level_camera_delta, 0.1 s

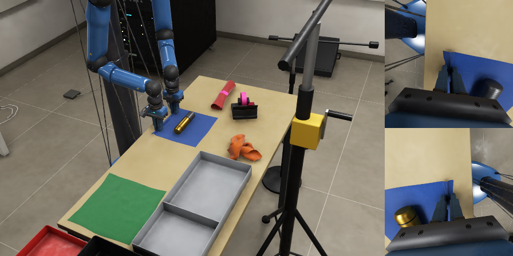R -232 1151 1535, 0 100 0, -89 0 46, 12. L -158 1151 1672, 0 100 0, 89 0 -46, 12. Base. Camera 1165, -4 60 80, 100 6 0

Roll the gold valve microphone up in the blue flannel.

R503501499500500500498 L503501499500500500497
